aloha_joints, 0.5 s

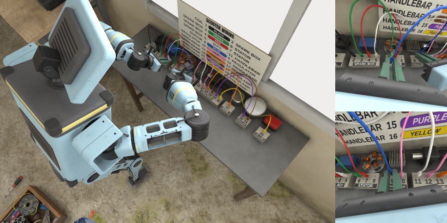R joints 104 36 -110 105 23 -55 89, 603 -134 71, 75 15 -64, 19 -98 1, 10. L joints 102 17 -100 106 28 -76 89, 555 -7 119, 75 -14 -65, -19 -98 -2, 10. Torso joints 450. Base. Camera 79 -636 1189, 23 35 -91, 70 -71 -10
[1.786, 0.305, -1.740, 1.847, 0.486, -1.328, 1.559, 0.09, 1.821, 0.631, -1.912, 1.831, 0.394, -0.955, 1.546, 0.09, 0.450, 0.000, 0.000, 0.000]

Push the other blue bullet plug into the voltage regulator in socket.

[1.786, 0.305, -1.740, 1.847, 0.486, -1.327, 1.558, 0.00, 1.792, 0.624, -1.911, 1.811, 0.366, -0.945, 1.555, 0.00, 0.450, 0.000, 0.000, 0.000]
